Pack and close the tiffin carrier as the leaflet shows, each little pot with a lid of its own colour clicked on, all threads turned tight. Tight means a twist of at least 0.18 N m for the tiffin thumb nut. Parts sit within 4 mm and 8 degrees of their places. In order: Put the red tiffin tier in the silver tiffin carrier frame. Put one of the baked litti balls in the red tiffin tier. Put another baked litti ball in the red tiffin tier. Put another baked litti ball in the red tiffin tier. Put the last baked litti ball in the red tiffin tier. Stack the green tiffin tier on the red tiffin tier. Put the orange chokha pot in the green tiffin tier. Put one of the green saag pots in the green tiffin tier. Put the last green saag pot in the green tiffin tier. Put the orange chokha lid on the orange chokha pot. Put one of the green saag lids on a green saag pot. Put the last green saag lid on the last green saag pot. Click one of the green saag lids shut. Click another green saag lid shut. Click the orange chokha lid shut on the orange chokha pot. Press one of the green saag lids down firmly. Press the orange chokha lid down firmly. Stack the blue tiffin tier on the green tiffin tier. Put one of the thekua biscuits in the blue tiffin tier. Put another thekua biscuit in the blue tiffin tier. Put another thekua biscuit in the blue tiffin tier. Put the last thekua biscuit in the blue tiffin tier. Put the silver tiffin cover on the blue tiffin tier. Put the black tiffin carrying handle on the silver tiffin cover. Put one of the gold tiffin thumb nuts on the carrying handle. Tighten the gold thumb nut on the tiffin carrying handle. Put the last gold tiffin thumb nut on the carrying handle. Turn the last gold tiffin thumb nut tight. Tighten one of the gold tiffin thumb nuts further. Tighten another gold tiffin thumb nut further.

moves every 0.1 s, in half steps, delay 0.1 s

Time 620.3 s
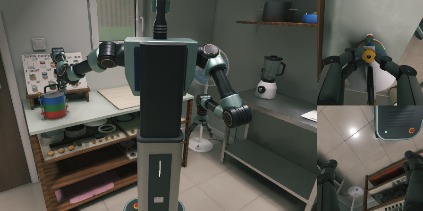C522 R566668541500600500400500494126t500425646i512574647m488574647e587599465 L337619612500600500569500428015t500516644i512482646m488486645e378578546

L504496500500516500500t500467481i500530485m500521490
L504496500501510502500
Li500531485
hold
hold
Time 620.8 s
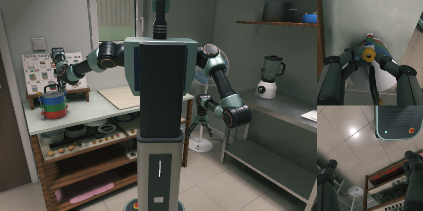C522 R566668541500600500400500494126t500425646i512574647m488574647e587599465 L337619611500600500562501422015t500516644i512482647m488488645e378578545

Lt500475487i500525490m500514494
Lt500491496i500509497m500505498
Lt500501500i500499500m500499500
Lt500502500i500498500m500498500
Lt500503500i500497500m500497500
Lt500503500i500496500m500496500
Lt500505500m500493500
Lm500492501
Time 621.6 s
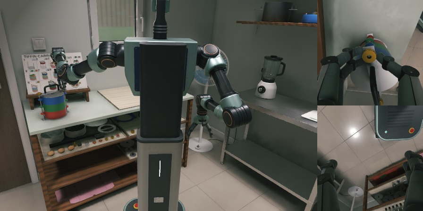C522 R566668541500600500400500494126t500425646i512574647m488574647e587599465 L337619612500600501562501421024t500521645i512477647m488482645e378578546

hold
Lm500497501
hold
hold
L501472497i500501499m500501500
L501446497
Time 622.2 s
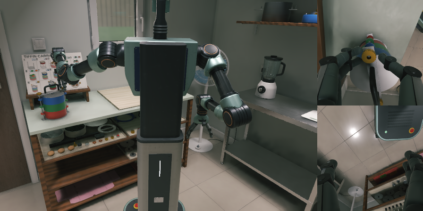C522 R566668541500600500400500494126t500425646i512574647m488574647e587599465 L338618612500600500562500421032t500525645i512476647m488475647e378578546

L491426496500498500500
L480422494500496500500
L462444483500490500500
L447474467500484500500
L436492433500476500500
